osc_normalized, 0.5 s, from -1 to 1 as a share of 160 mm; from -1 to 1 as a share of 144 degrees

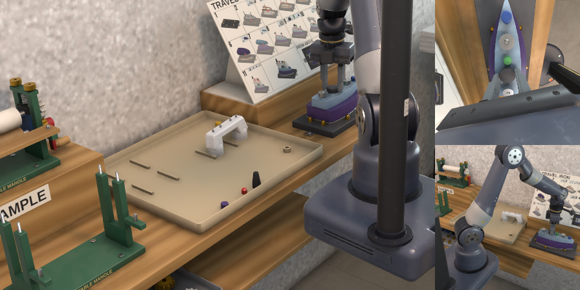R 426 -271 105, 0 0 -100, -95 -32 0, 34. Base. Camera -758 1189 850, 68 -59 -44, -68 -73 -8

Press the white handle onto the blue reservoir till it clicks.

[-0.001, -0.002, 0.002, 0.000, 0.000, 0.000, 0.60, 0.000, 0.000, 0.000]
